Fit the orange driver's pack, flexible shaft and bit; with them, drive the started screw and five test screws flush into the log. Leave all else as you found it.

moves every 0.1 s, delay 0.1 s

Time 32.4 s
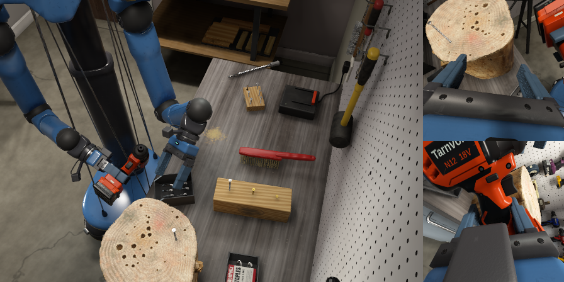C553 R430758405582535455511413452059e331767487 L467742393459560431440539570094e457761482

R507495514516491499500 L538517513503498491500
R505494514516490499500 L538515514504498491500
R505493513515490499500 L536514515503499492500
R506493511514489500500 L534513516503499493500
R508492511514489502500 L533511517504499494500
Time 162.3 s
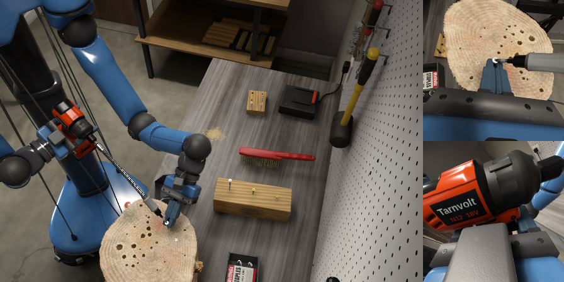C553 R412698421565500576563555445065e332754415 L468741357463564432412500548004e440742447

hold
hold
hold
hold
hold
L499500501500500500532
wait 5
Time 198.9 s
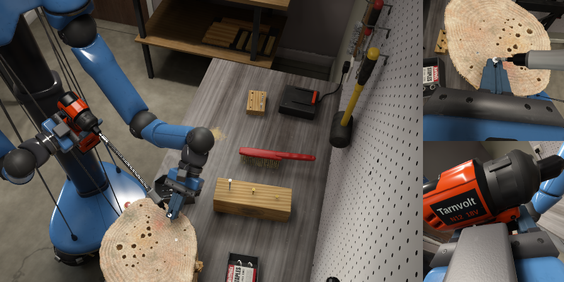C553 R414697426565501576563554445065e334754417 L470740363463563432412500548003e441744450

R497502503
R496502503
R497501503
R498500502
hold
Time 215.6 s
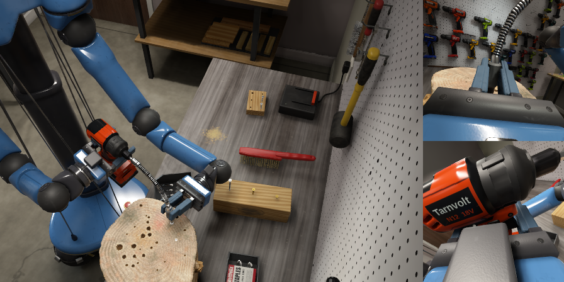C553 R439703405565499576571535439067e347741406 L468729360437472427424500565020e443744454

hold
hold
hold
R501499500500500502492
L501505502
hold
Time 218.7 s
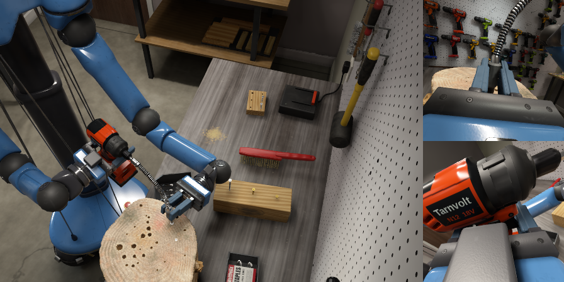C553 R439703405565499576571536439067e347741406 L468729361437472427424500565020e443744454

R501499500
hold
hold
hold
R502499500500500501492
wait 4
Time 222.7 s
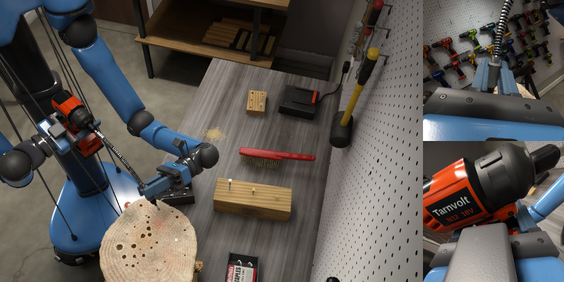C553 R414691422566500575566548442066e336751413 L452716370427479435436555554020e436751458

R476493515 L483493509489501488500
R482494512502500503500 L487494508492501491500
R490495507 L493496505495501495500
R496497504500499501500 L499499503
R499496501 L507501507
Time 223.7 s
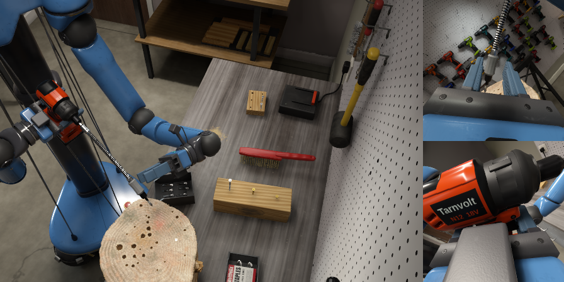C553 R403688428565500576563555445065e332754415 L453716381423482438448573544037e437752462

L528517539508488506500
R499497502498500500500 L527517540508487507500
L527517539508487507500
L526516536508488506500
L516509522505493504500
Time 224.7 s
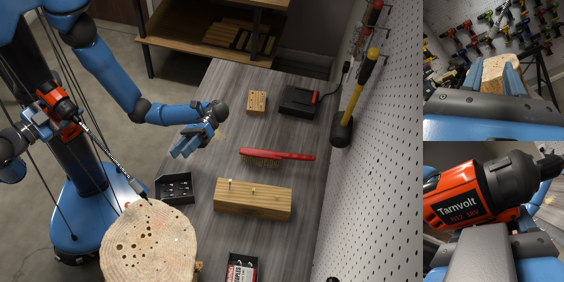C553 R403688429565501576563554445065e332754415 L473727407447487416426556538037e432759480

L506503510502497501500
L518511526506492504500
L526516538508488507500
L528517541508487507500
L527517541509487507500
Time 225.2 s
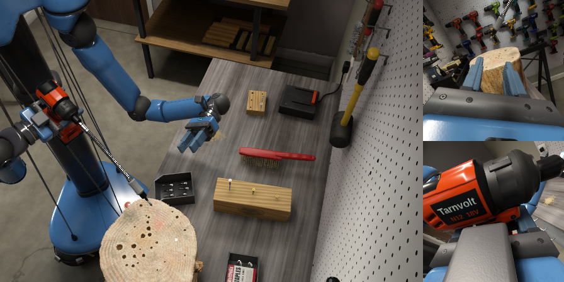C553 R403688428565501576563555445065e332754415 L481732417457491410419549534037e431760485

L527518541509486507500
L527517541509486507500
L527517541509487507500
R499498501 L527517542509487507500
L527517542509486507500
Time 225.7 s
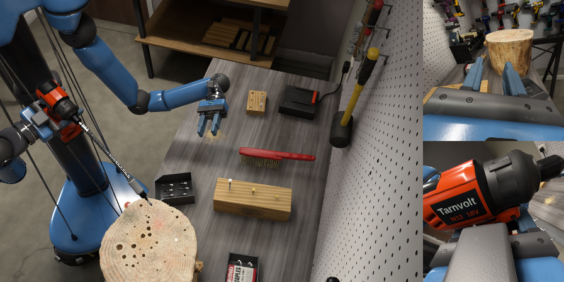C553 R403688429565501576563554445065e332754415 L496742439482503402407533518037e430761493

L527517542509486507500
L526517542508486507500
L525517542508486507500
L525517542509486508500
L525517543509486508500
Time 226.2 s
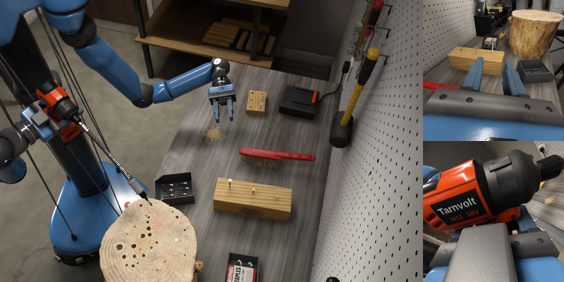C553 R403688429565501576563554445065e332754415 L511752462507518402402518497037e432759501

L525517543509486507500
L525517543509486507500
L524517543509486507500
L523516544509486507500
L523516544509486507500
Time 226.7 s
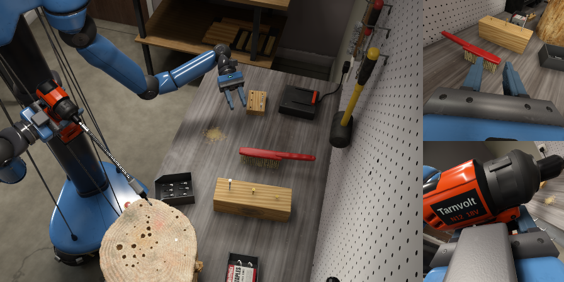C553 R403688429565501576563554445065e332754415 L526761485527536411404506473037e437756508

L523517544509486507500
L523516544509485507500
L522516544509486507500
L521516545509486507500
L520517543508486507483
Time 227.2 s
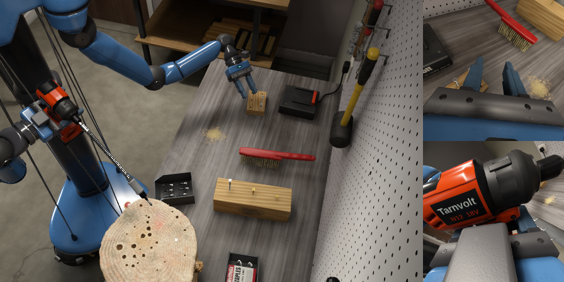C553 R403688429565501576563554445065e332754415 L539771509543554428414500449037e443750516

L520519540508486507500
L517521528507490505500
L511524510504495502500
L505520499
L501509497
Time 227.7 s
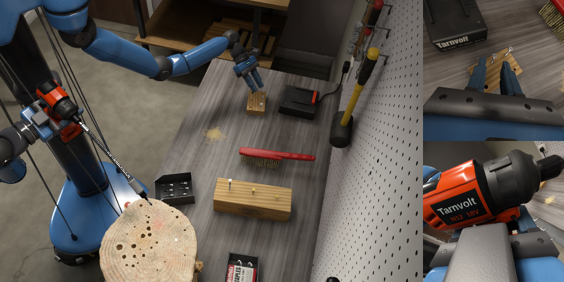C553 R403688429565501576563554445065e332754415 L549782526549567444426499433021e449744521

hold
L499499500
hold
hold
hold
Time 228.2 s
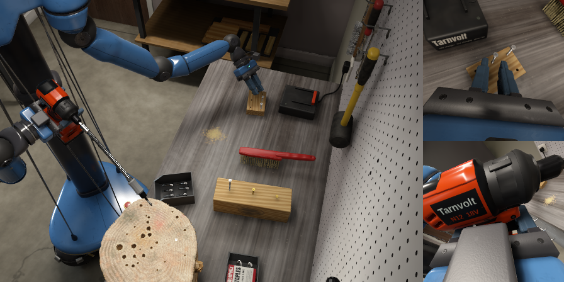C553 R403688429565501576563554445065e332754415 L549785525550567445426500433020e449744520

L501501499
L502504498
L503506496
L504507496
L504507496
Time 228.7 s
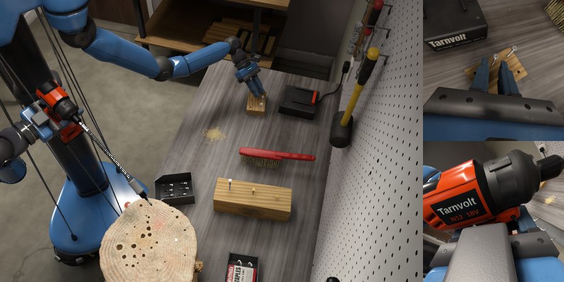C553 R403688429565501576563554445065e332754415 L550787524549567445426500433020e450744520

L504507496
L503506496
L502505497
hold
L500500500
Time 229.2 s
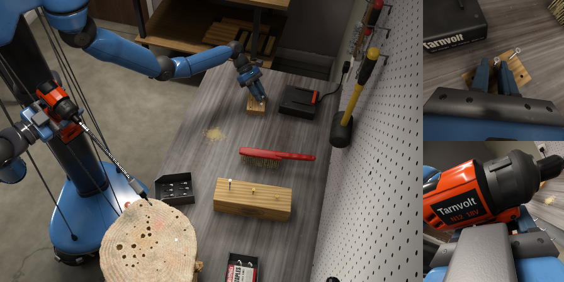C553 R403688429565501576563554445065e332754415 L552791522549567445426500433020e452743519

hold
L499499501500500500479
hold
hold
hold
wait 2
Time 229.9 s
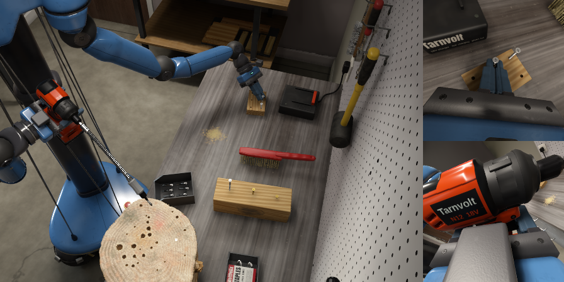C553 R403688429565501576563554445065e332754415 L552791522549567445426500433004e452743519

L500497500
L500493500
L500488500
L500485499
L500485499
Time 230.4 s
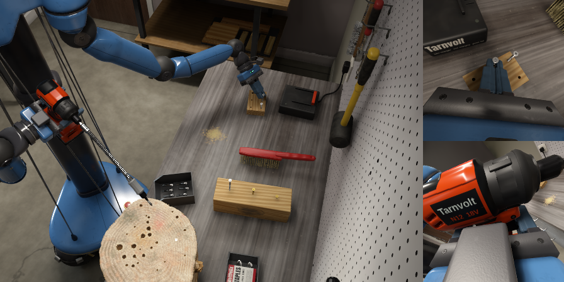C553 R403688429565501576563554445065e332754415 L553787521550567445426500433004e452743519

L500487500
L500491500
hold
hold
hold
L499488501
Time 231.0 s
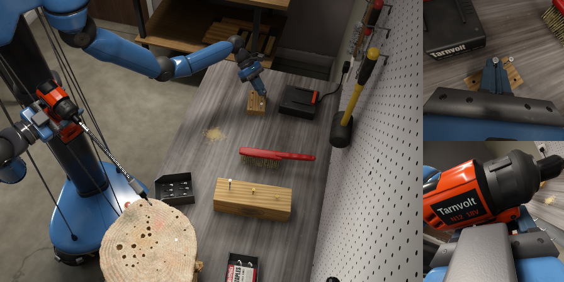C553 R403688429565501576563554445065e332754415 L553783521549567445426500433004e452743519

L498476499
L494473488500503500500
L488476475499506500500
L482481462498509500500
L479485454498511500500
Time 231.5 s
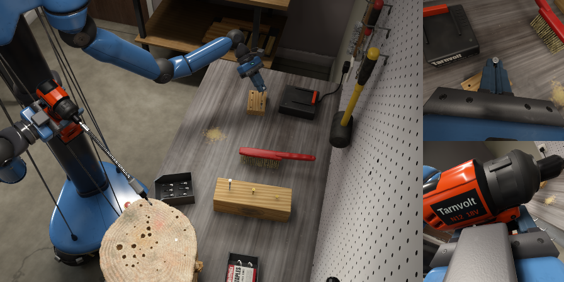C553 R403688429565501576563554445065e332754415 L550773516547567443423500436004e450745516

L477487451498512500500
L476487451498512500500
L476487452498511500500
L476487452498511500500
L476487452499512500500
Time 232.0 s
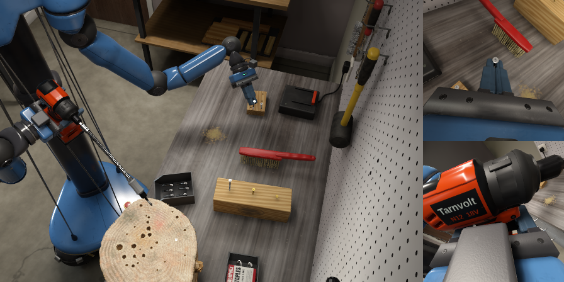C553 R403688429565501576563554445065e332754415 L538766489534565433412498453004e445752507

L476487452499512500500
L475487452498511500500
L475487452498511500500
L475487453499511500500
L475486454499511500500
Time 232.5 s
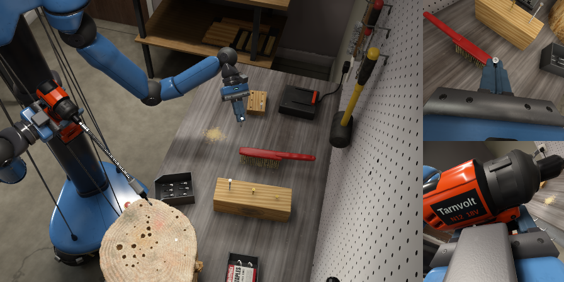C553 R403688429565501576563554445065e332754415 L524759463519564426404498473004e441755497

L474486454499511500500
L474486454499511500500
L474487454498510500500
L474487455498510500500
L474486455499511500500
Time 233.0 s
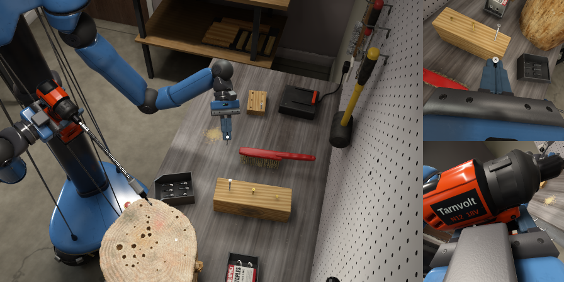C553 R403688429565501576563554445065e332754415 L510752437504563422400498493004e440756488

L474485455499511500500
L474486455499510500500
L473486455499510500500
L473486455498510499500
L473486456498510499500
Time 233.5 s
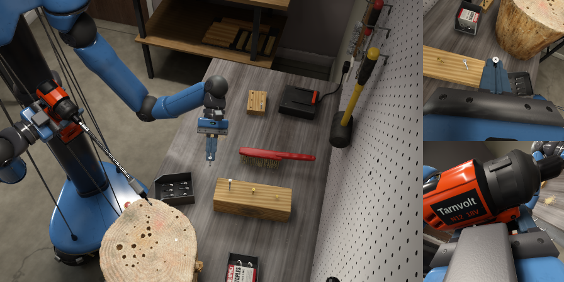C553 R403688429565501576563554445065e332754415 L496745411489562422401498513004e440754477

L473486456499510500500
L472485456499509500500
L472485457499509499500
L472486457499509499500
R500499500 L472488457499509500500
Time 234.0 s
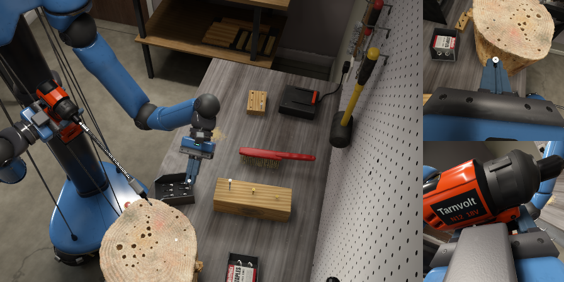C553 R403688429565501576563554445065e332754415 L481737387475561425405499531004e441750464

R502502498 L472491457499509500500
R504504497 L472496458499509499500
R505505496 L473502461500508499500
R505505496 L483507476500505499500
R504505496 L494510492
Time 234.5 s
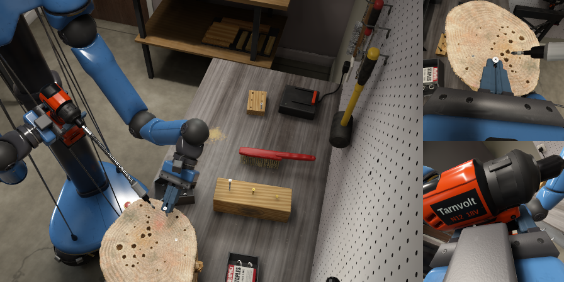C553 R405691427565501576563554445065e332754415 L466735363463561430411500546004e440744450

R504504498 L499510501
R503502499 L500508503
R501500500 L500504502
hold
hold
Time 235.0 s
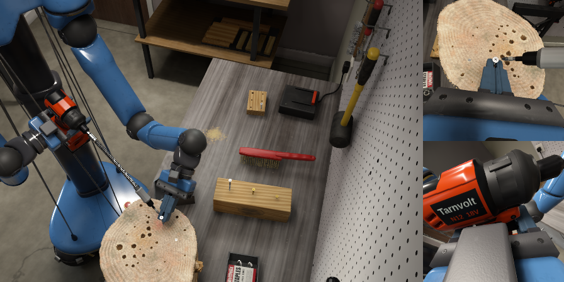C553 R407694425565501576563554445065e332754416 L464740361462561430412501548004e438746450

hold
hold
hold
R499497502
R499497502
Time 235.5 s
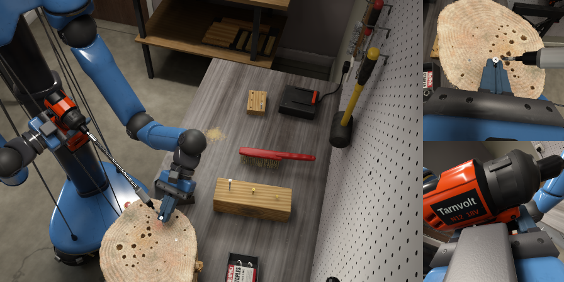C553 R407694425565501576563555445065e331755416 L464740361463561430412501548004e438746450

R499497502
hold
hold
R500499500 L499500501
R502501499 L499502501
R503503498 L499502501
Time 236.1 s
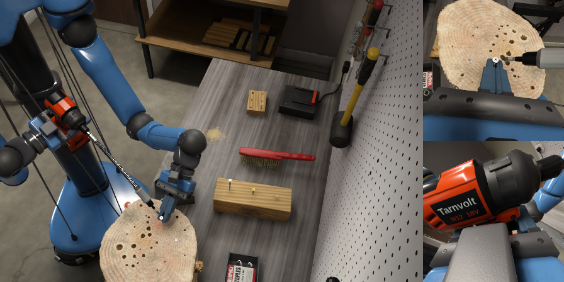C553 R407694425565501576563554445065e332755416 L464740361463561430412501548004e438746450

R503504498 L499501501
R501503499
R500501500
R499501501
R499502501
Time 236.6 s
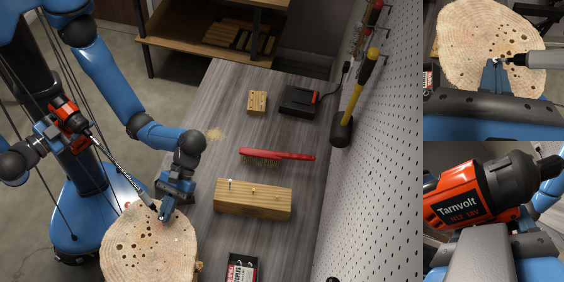C553 R409697424565501576563554445065e331755416 L464740361463561430412501548004e437746451

R497503502
R496503503
R496502504
R497501503
hold
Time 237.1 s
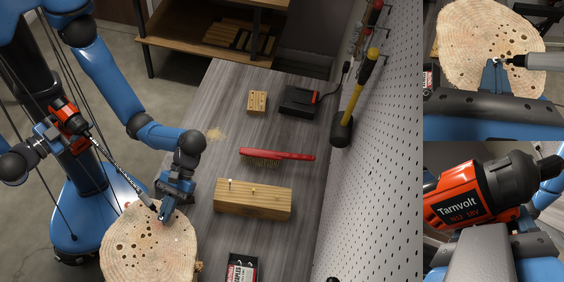C553 R407699425565501576563554445065e329756418 L464740361463561430412501548004e437746451

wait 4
R500498500
hold
hold
hold
L500500501500500500532
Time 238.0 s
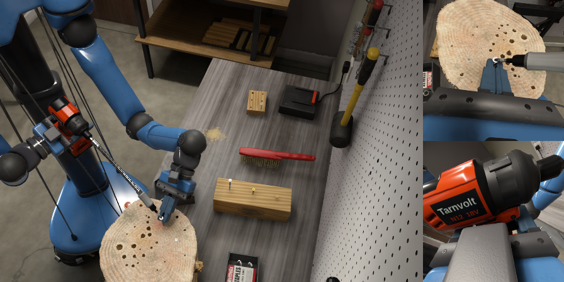C553 R407700425565501576563554445065e329757418 L464740361463561430412501548004e437746451

hold
hold
hold
hold
hold
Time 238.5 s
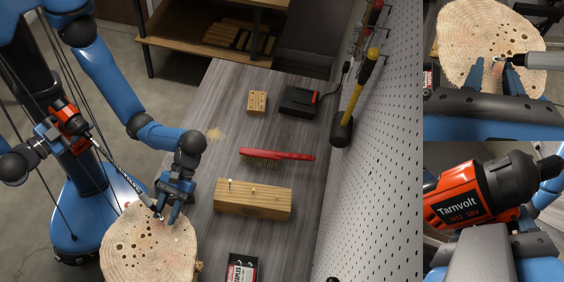C553 R408700425565501576563554445065e329757418 L464741361462561430412501548036e437746451

L500497503
L502493507
L503490510497502500500
L501489511491505498500
L498490509487507497500
L497491506485508497500
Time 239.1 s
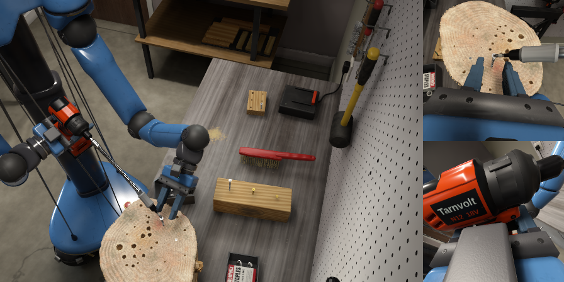C553 R408700425565501576563554445065e329757418 L465737364461557428414505550036e439747453

L495493504484508497500
L495493504484508497500
L495493505484508497500
L495493505484508496500
L495493506484508496500
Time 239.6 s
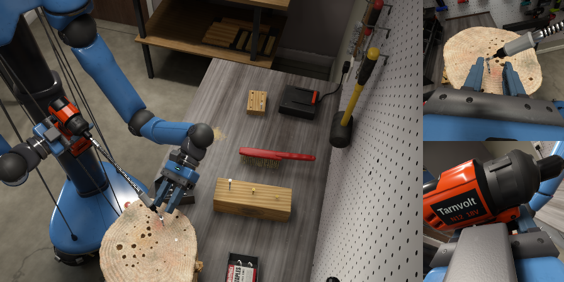C553 R408700425565501576563554445065e329757418 L463734367452537420423526558036e437750458

L495493506484508497500
L495493506484508497500
L495493505484508497500
L495493506484508497500
L495493506485508497500
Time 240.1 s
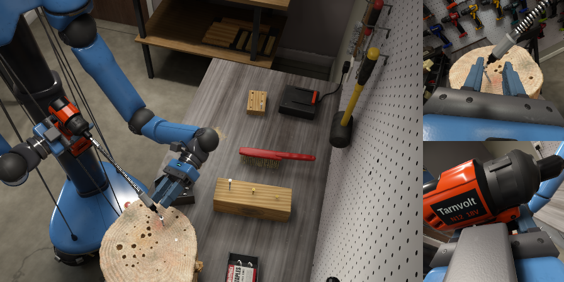C553 R408700425565501576563554445065e329757418 L461730369441515421434548558036e437751461

L495493507485508496500
L494492507484509496500
L494493507484509497500
L494493507484508497500
L494494506485508497500
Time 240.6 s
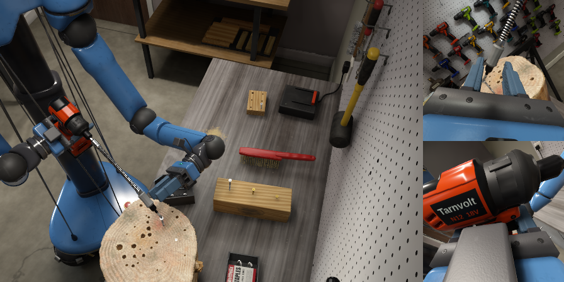C553 R408700425565501576563554445065e329757418 L459727372429496429447568550036e438750460

L493493506485508496500
L489493501488506497500
L483495493494504499500
L482496489
L484496490
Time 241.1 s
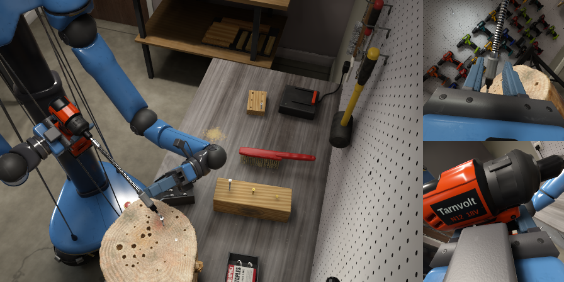C553 R408700425565501576563554445065e329757418 L454724373421485440456581538036e439749457

L490497494
L495498498
L499499501
hold
L500499501499500500464
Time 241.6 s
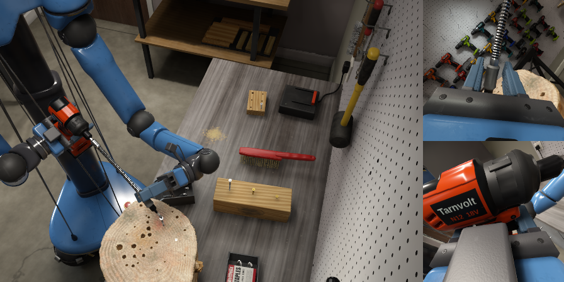C553 R408700425565501576563554445065e329757418 L449723370421485441456581539036e437749456

L499499501
hold
hold
hold
hold
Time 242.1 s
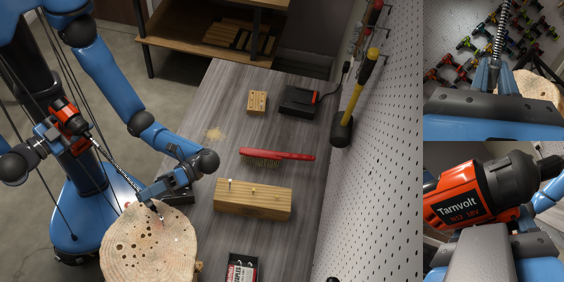C553 R407700425565501576563554445065e329757418 L449723370421484441456581538021e437749456

hold
hold
R503496497499500499500 L501497499503500503500
R507494494498500498500 L503495498507500507500
R512493490497500498500 L504493496510500510500
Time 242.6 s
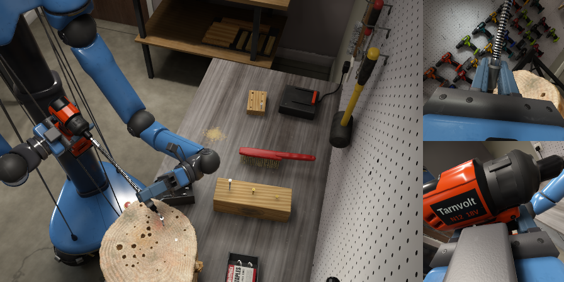C553 R408699424565500576564553445066e329756418 L450722369422484440453578540021e437749456

R516492487498500499500 L505492495511500513500
R519493485498500499500 L506492495512500514500
R519496484499500499500 L506492494513500515500
R519493484500501499500 L506493494513501515500
R518492484500501500500 L505494494512501515500
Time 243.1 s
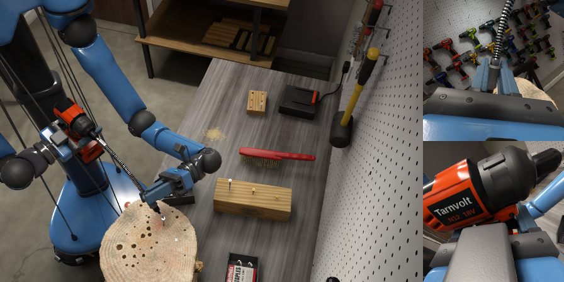C553 R416696417565500576568545442067e335751413 L454718366427479435437556554021e438748455

R518493484499500500500 L506494494512501515500
R518494484499500500500 L507495494513501515500
R518493485500500500500 L507497493513501515500
R518493485500500500500 L507498493512500515500
R518493485499500500500 L507499493512500515500
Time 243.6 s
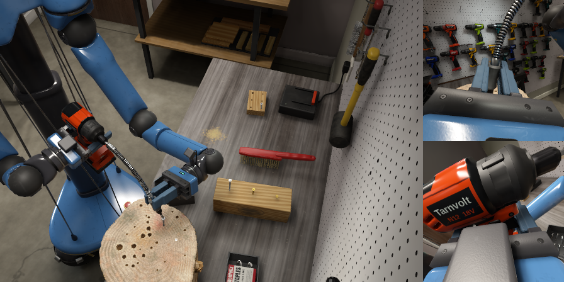C553 R425692410565499576570539440066e342745407 L459715362433475430426525563021e440747454

R518493485499500500500 L508500493512501515500
R515494487499500500500 L506502494510501511500
R511494491499500500500 L503504497506500506500
R506496495 L500504499503500503500
hold
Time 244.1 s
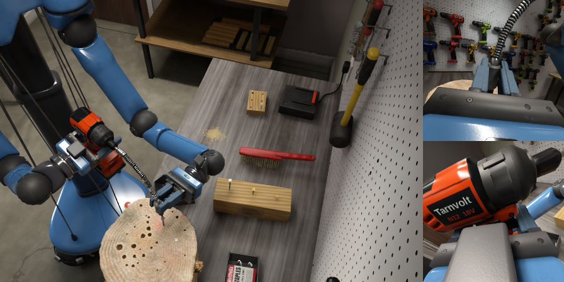C553 R433689403565500576571536439066e347737402 L462714359437474427424502565021e440746453

hold
hold
hold
R500498500500500500500
R500498500
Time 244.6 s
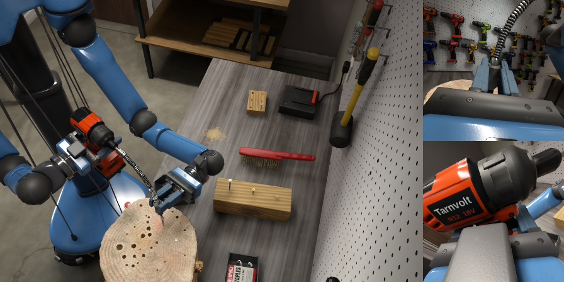C553 R433689403565500576571536439066e348737402 L462714359437474427424501565020e440746453

hold
hold
R501499499 L499506501
R501502499 L499507500
L500509500
R501502499501500502491 L500510500
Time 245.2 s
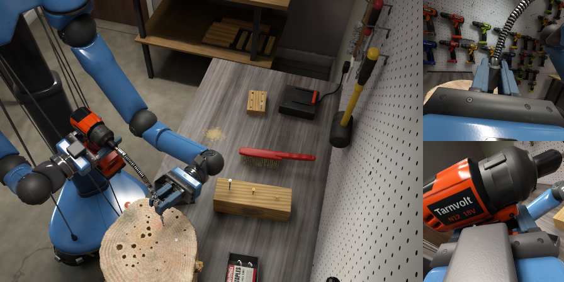C553 R433689403565499576571535439066e347737402 L462714359438473427424501565020e440746453

R502501498
hold
R502502498
R502502498
L500509500
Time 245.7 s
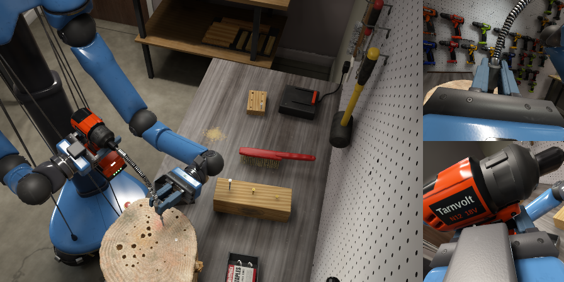C553 R433690403565499576571535439062e347738402 L462715359438473427424501565021e440746453

hold
R501501499 L500508500
R501501499500500501510
R501501499500500501505
L500505500
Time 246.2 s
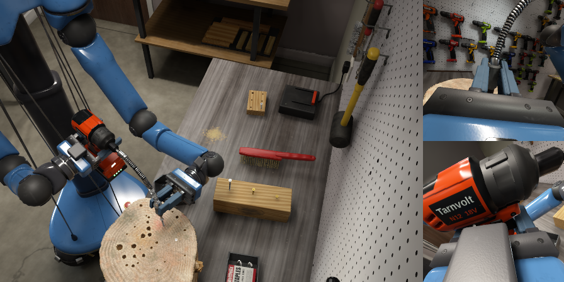C553 R433691403565499576571536439062e347738402 L462716359437473427424500565020e440746453

hold
hold
hold
hold
hold
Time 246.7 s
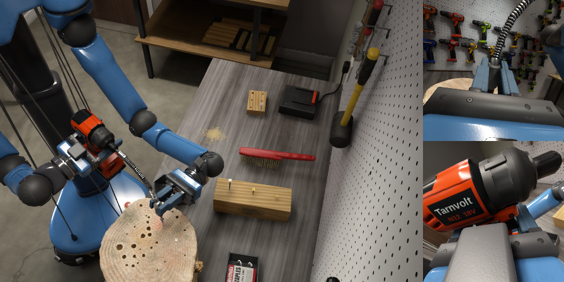C553 R433691403565499576571535439067e347738402 L462717358437473427424500565020e440746453

hold
R501500500500500502490 L500505501
R501501500 L500506501
R501502499 L500507501
R502502499501500501500 L500509500
R502502498 L500510500
R502503499 L500510500
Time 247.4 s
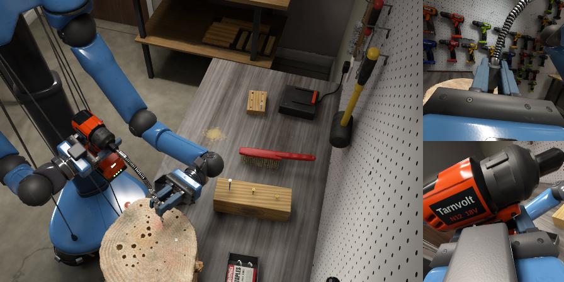C553 R433691403566500576571535439062e347738403 L462717359438473427424501565020e440746453

R502503498 L500510500
R502502498501500502494 L500511500
R501502498 L500511500
R501502499 L500511500
R502502498 L500510500
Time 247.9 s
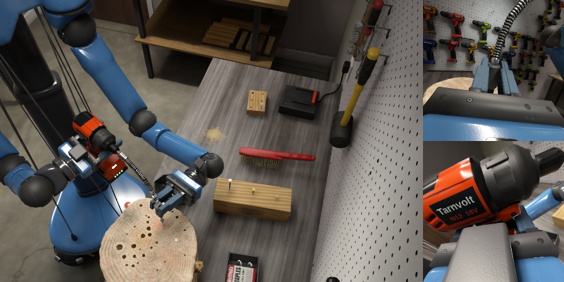C553 R433693403566499576571535439062e346739403 L462718359438473427424501565020e440746454

R502502498 L500510500
R502503499 L500510501
R501503499 L500510501
R501502499
R502502499 L500509500
